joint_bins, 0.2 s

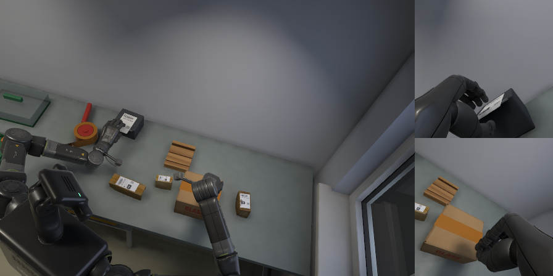R joints 91 58 -62 115 72 -86 43, 489 -237 259, 0 0 -100, 99 17 0, 0, tips 14 39 124, 22 48 125, 4 49 125, -12 51 121, -28 53 110. L joints 65 52 -93 100 -35 -70 115, 620 301 81, 79 21 -58, -56 -14 -82, 34, tips 15 -22 124, 21 -72 125, 4 -72 125, -12 -72 122, -28 -74 109. Torso joints 244. Base. Camera -140 -444 1387, 59 24 -77, 54 -82 16

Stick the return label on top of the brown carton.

128 128 128 128 128 128 128 0 128 128 128 128 128 128 128 128 128 128 128 128 128 128 128 128 128 128 128 128 128 128 75 128 125 128 128 131 128 128 132 128 128 132 128 128 132 128 128 128 128 128
